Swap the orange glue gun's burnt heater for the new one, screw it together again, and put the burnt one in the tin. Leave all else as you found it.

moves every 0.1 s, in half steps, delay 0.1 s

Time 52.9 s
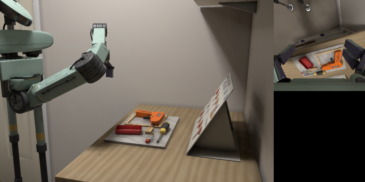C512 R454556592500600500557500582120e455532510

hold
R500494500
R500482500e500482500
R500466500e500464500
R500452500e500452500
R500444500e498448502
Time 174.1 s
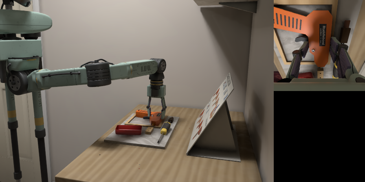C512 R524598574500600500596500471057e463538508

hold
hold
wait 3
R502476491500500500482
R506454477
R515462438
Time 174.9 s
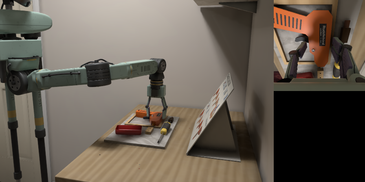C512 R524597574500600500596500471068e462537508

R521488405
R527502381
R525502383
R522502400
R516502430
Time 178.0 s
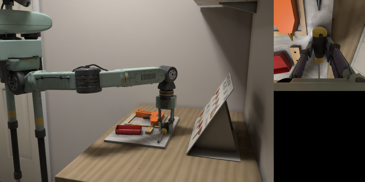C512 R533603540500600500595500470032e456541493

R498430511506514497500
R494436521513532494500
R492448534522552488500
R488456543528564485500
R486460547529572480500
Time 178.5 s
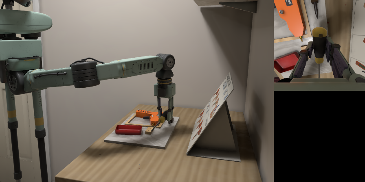C512 R532589545506600508587499451032e453535490

R486460547526574475500
R488462547521574472500e470478469
R488462547517574470500e479472484
R488462547515572469500e488456502
R486460545510574468500e500442524
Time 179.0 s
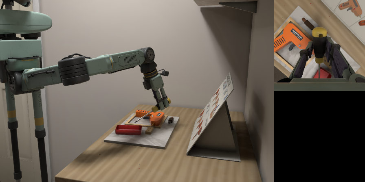C512 R528579557537592514539499408032e445530481

R486464543504574467500e517440550
R485472539500570467500e539474566
R482490536499558474500e542498563
R477516529499540482500
R477536517497518492500
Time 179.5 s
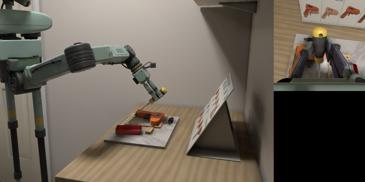C512 R524571568563577487479500402032e450521492

R476542511498506498500
R479530506
R481514506
R487500505503500504500
R490492502503500508500
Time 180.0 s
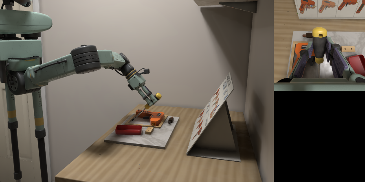C512 R519578570564574480471500404032e453523496

R485488505505500515500
R479482506506500521500
R473476507507500525500
R471474507507500527500
R467474510508500531500
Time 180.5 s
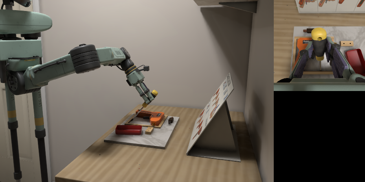C512 R516576571557581483471501404032e453522496

R463476511510500533500
R462478513510500533500
R462482513510500533500
R462484513510500533500e501494506
R461486511510500533500
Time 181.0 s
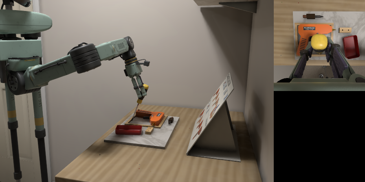C512 R507570574535593490471500404031e453521497

R461488511508500531500
R461492511510500531500
R465494510509500527500
R471496509508500523500
R481498508505500517500
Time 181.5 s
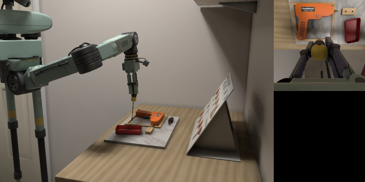C512 R496567577508600498471500404031e454522498

R487500505504500511500
R494504501
R496510501
hold
hold
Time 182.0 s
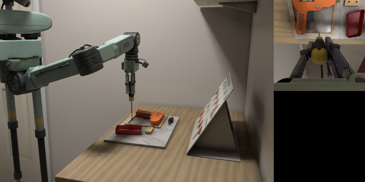C512 R493567578500600500471500404031e455524498

hold
R506496509500454502500
R512486520500408502500
R519474535500386502500e513486538
R524468544500384500500
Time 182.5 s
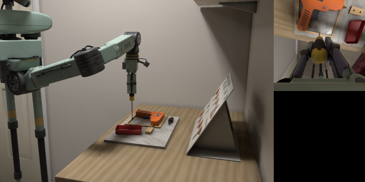C512 R494566580499600500502500400031e456525501

R531464555502382498500
R531468559502384498500
R529472560502382498500e514482567
R524476553502384498500e509480559
R520480541502382498500
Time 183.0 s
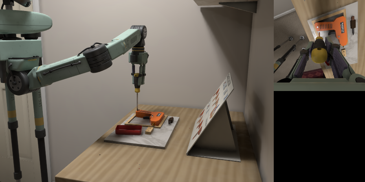C512 R501559592498600500582501442031e461522517

R515488528502382500500
R506496513502384500500e500498512
R501498504502384498500e496488501
R498498502502380498500
R498500500500384498500
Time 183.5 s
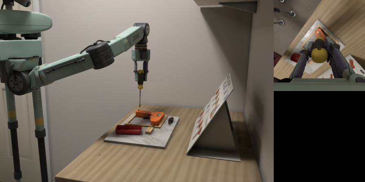C512 R505555600499600500586501551031e463520524

R498502500500382498500e502502502
R498500500500384498500e498490498
R498498500500382500500
R498498500500390500500
R500500498500430500500
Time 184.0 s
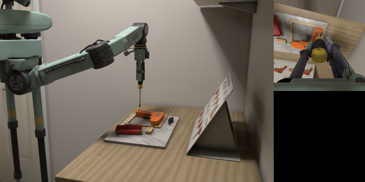C512 R504555600500600500499500600031e463521524

hold
R500500500500496500500
hold
R500502500500504500500
R498504498500526500500
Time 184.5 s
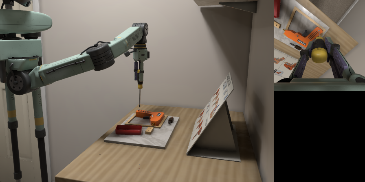C512 R504555600500600500468500595031e463522524

R495506495500552500500
R493506495500564500500
R493508493500564500500
R495512497500540500500
R500516498500516500500
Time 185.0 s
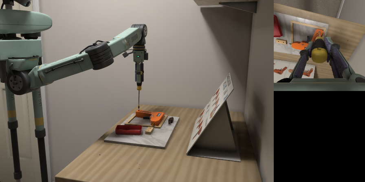C512 R503557599500600500513500599031e462521522

R500512500
hold
hold
hold
R500504500500546502500
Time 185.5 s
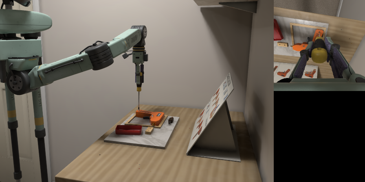C512 R502559599500600500516500599031e462521521

R500504500500594502500
R500504498500616502500
R500504498500620500500
R500504498500622500500
R498504500500620500500
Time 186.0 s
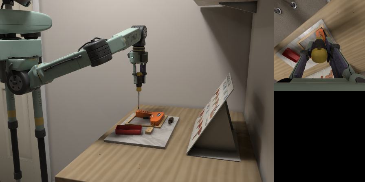C512 R502559599500600500585500553031e461518521

R498504500500620500500
R498504500500620500500
R500504500500620502500e496492499
R500504500500620502500e498498500
R498504502500620502500
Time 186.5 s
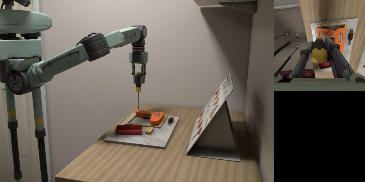C512 R502559599500600500588500452031e459513521

R498504502500622500500e502504500
R498504502500622500500
R500504502500620502500e502506500
R500504502500622502500e500504500
R500504502500618500500e502504502
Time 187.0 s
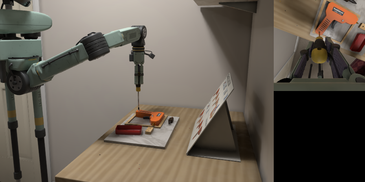C512 R502559599500600500510500400031e459512521

R500504502500618500500e504508499
R500504502500622500500
R502504500500620502500e502506502
R502504500502620502500e502506500
R502504500500620500500
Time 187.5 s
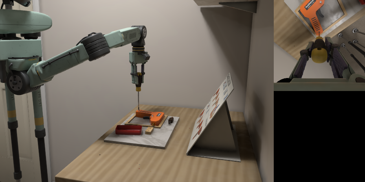C512 R502559599500600500418500443031e459512521

R502504500500614500500
R502494500500574500500
R502486500500522500500
R500484500500456500500
R498490500500408500500
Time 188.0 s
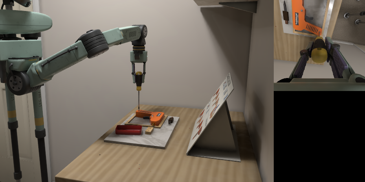C512 R502558599500600500401500513031e457509522

R498498500500384500500
R498502500500378500500
R498502500500380500500
R500500498500380500500
R500498498500380500500
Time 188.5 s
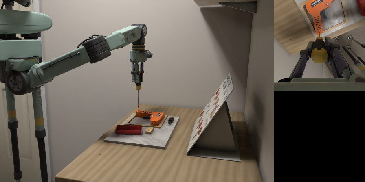C512 R502557599500600500441500419031e460515521

R500500498500380500500
R500500500500378498500
R500500498500378498500
R500498500500376500500
R500500500500378500500
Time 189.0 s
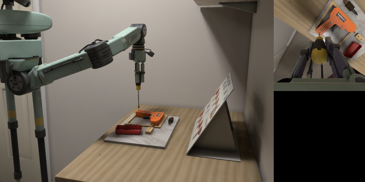C512 R502557599500600500533500406031e462520521

R500500500500380500500e500500500
R502500498500380500500
R502498498500378500500
R502500500500376500500e502504502
R500502502500378498500e496486501
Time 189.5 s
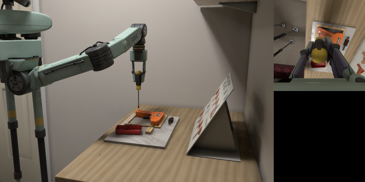C512 R502556599500600500600500496031e463522522

R500500502500376500500
R502498500500378500500
R502498500500376500500e500498502
R500500502500378498500e498490500
R500502502500384498500
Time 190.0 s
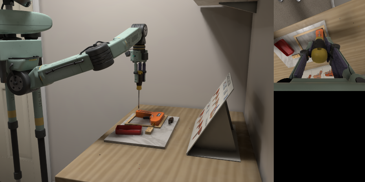C512 R503557599500600500550500587031e463522522

R500510502500426500500
R500518500500472500500
R498516500
R500506500500500500500
hold
